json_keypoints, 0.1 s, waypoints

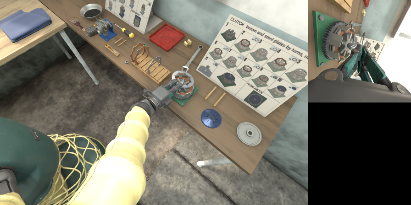R 814 -258 115, 97 8 -24, 24 -1 97, 1. Base. Camera 507 -465 691, 27 33 -91, 74 -67 -2
{"arm": {"points": [697.7, -267.3, 144.2, 811.2, -257.8, 104.8, 816.4, -258.0, 125.6]}, "base": [0.0, 0.0, 0.000]}

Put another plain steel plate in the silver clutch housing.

{"arm": {"points": [696.9, -270.0, 137.0, 810.8, -260.4, 99.1, 815.5, -260.0, 118.6]}, "base": [-0.4, 0.0, 0.000]}
